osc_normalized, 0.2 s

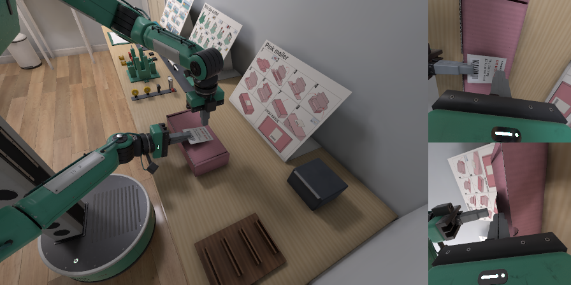R 511 -148 77, 97 16 -18, -18 -3 -98, 0. L 582 -128 111, 0 1 -100, 99 15 0, 0. Base. Camera 421 -621 569, 26 63 -74, 94 -32 5

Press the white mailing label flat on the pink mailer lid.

[-0.002, 0.000, -0.007, 0.000, 0.000, 0.000, 1.00, 0.013, -0.032, -0.126, -0.006, -0.001, 0.001, 1.00, 0.000, 0.000, 0.000]
